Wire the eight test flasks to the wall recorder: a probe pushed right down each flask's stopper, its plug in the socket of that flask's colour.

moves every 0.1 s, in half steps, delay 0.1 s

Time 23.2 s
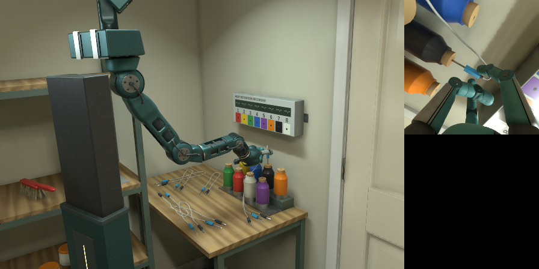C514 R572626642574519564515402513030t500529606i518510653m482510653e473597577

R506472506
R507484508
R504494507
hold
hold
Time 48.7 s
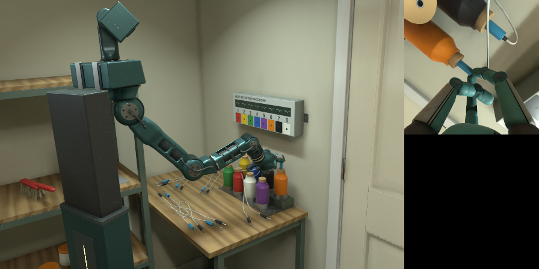C514 R585629624573532561518406528014t500529607i508505651m493504651e486613574

R502502503
hold
hold
Ri500500497m498501498
Ri511506499m489506499
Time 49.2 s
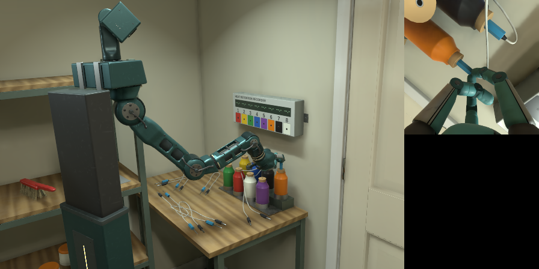C514 R585629624572533561518406529014t500529607i508505651m494504650e486612574

hold
Ri511506498m489506498
Ri507504501m493504501
Ri502501503m498501503
Ri499499504
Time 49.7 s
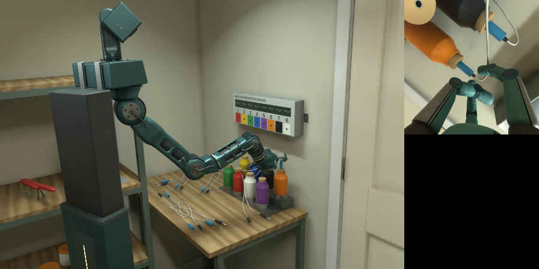C514 R585629625572533561518406529034t500529607i520512650m481511650e487612574

Ri497498502m502499502
Rm502499501
hold
hold
hold
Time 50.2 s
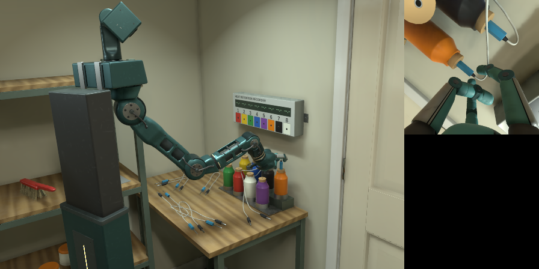C514 R585629625572533561518406529030t500529607i518510652m483510652e487612574

R487494489
R474486475
R458480462
R442480455
R426488450502500499500
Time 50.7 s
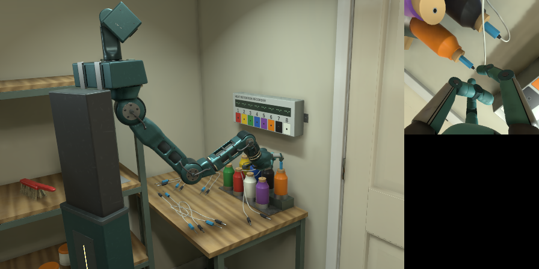C514 R576626617572533561519406529030t500529607i517510652m483510652e480618570

R416498449501498497500
R420510449494490501500
R432520449485482506500
R447540456478472510500
R460558466473462513500
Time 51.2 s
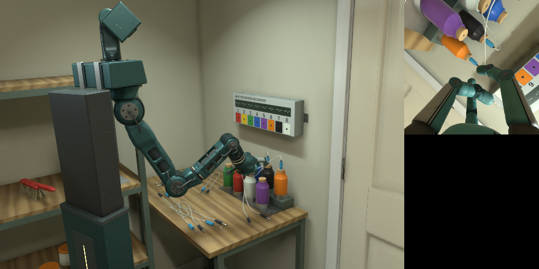C514 R557630605563541566517410539030t500529607i517510652m483510652e469625563

R468572472470460517500
R474578475470460520500
R476582479472460520500
R478582478474462519500
R479584480472462520500
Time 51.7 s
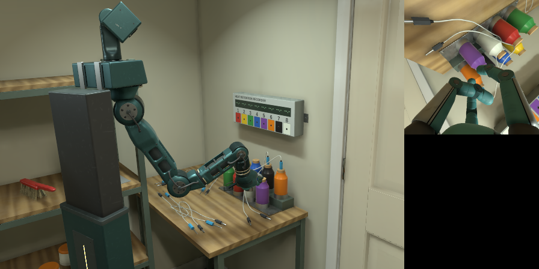C514 R548651598528566570512426566029t500529607i517510652m483510652e473623561

R480584481471460519500
R483574487477462516500
R490560490481470511500
R494548494488482507500
R497536499495492503500
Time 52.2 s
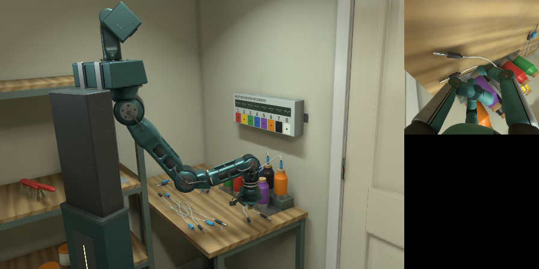C514 R544670594499580560499440580029t500529607i517510652m483510652e479620563

R498520501
R498506501
hold
hold
hold
hold
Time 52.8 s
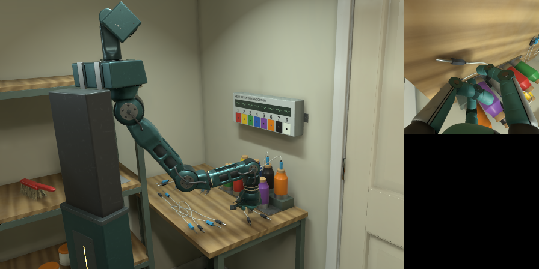C514 R543673594498580559498441580029t500529607i517510652m483510652e479620563

hold
R499510491
R500518484497498499500
R500522479
R501524481500498500500
R502528483500498500500
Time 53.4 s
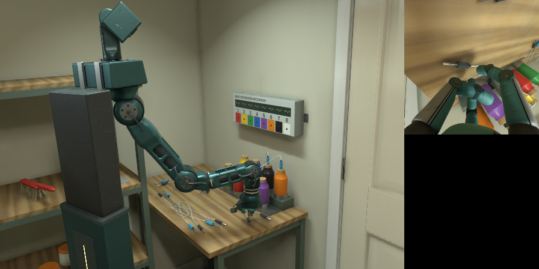C514 R543677591498581559497441581029t500529607i517510652m483510652e479620562

R501528486
R500524493
R499518498
hold
hold
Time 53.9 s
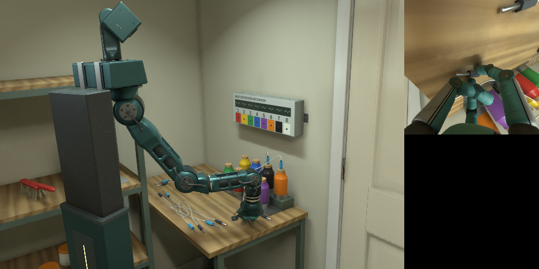C514 R544683589498581559497441581029t500529607i517510652m483510652e479620561

hold
Ri482490493m518490493
hold
hold
Ri481489490m519489489
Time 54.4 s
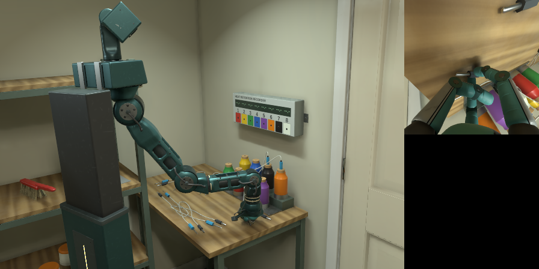C514 R544682589498581558496441581020t500529607i512507652m489506652e479620561

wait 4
Rt500500499
hold
hold
hold
R500482500
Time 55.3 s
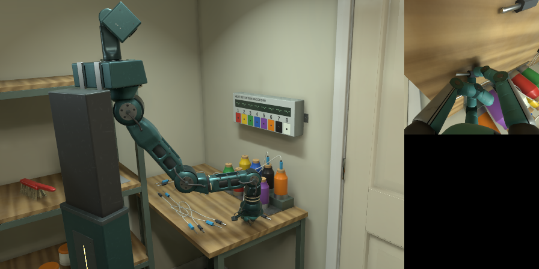C514 R544682589498581558497441581020t500529606i511506653m489506652e479620561

R500460500500498500500
R500452500500484500500
R497458499501466502500
R495472496502450503500
R493490492502440503500
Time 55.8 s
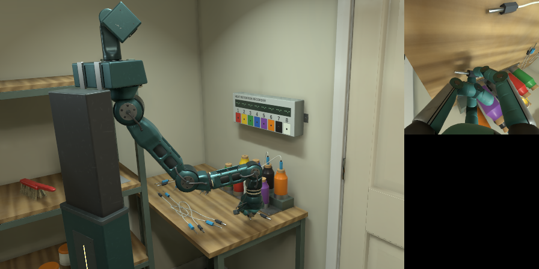C514 R543673589487581557483441579019t500529606i511506653m489506652e483617562

R488506491501436502500
R486518492500438500500
R490530494501450497500
R494536497500464496500
R495536499500482496500
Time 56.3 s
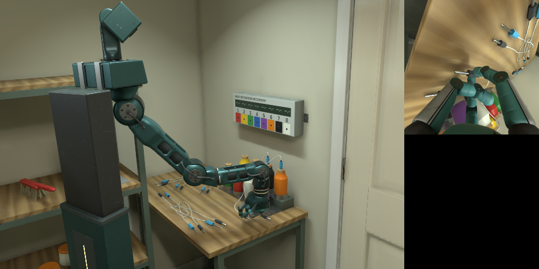C514 R539677586460580544446441560020t500529606i511506653m489506652e488613563

R497532499497494495500
R497520502480500481500
R496504505464500465500
R492500507455500454500
R492504507453502451500
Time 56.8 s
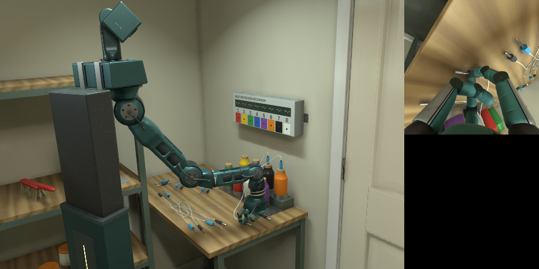C514 R539682586473593526434462565019t500529606i511506652m489506652e477620568

R492506507453502451500
R492508507453502453500
R492510507453500453500
R492510507452500452500
R491512505452500452500
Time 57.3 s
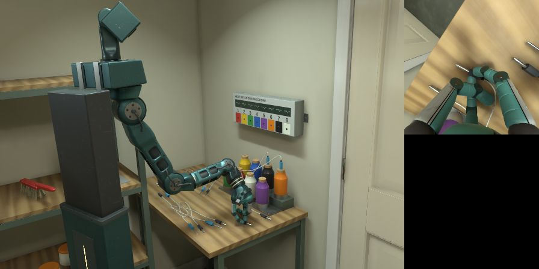C514 R538681587516597484431523569018t500529606i510506652m490506652e460627574

R491514505452502452500
R493514504456500456500
R495516503461500460500
R497514502470500469500
R498512501483500482500
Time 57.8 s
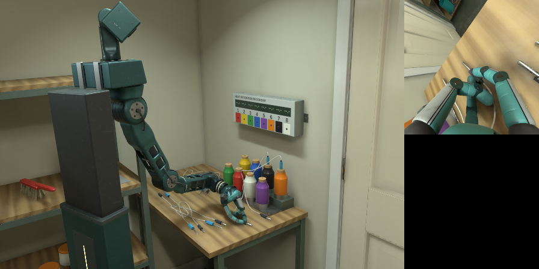C514 R537680588550570449451571550018t500529606i510506652m490506652e459625583

R501504497
R502488496
R501480497
hold
R499494498
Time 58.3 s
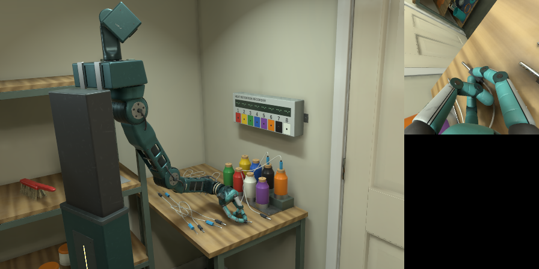C514 R537678588553565446454576546018t500529606i510506652m490506652e458625583

hold
hold
R500484500
R501466502501500502500
R512448509510498506500
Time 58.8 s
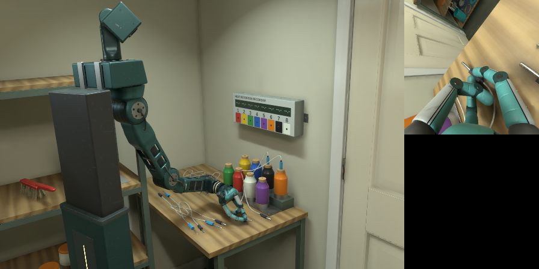C514 R537675588553565446454576546018t500529606i510506652m490506652e457626581

R526436517519496512500
R534424524525490516500
R540416530530484515500
R540412530533478513500
R539408528534472511500
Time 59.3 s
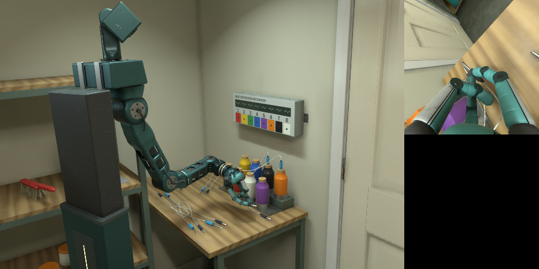C514 R545657594548581467441558556018t500529606i510506652m490506652e459626579

R538408527532468507500
R535410526532466503500
R534412524531464501500
R532414523530464499500
R531416522529462497500
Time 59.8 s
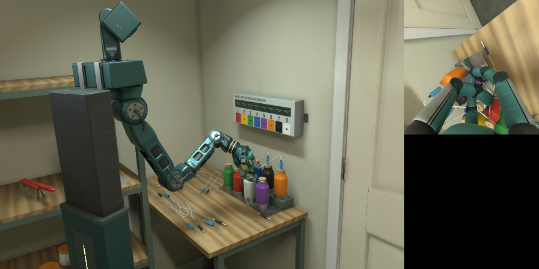C514 R555633602548587507422540549018t500529606i510506652m490506652e467624576

R528418521526462497500
R525420520525462495500
R524422521525460495500
R523422519524458493500
R520422519523458492500
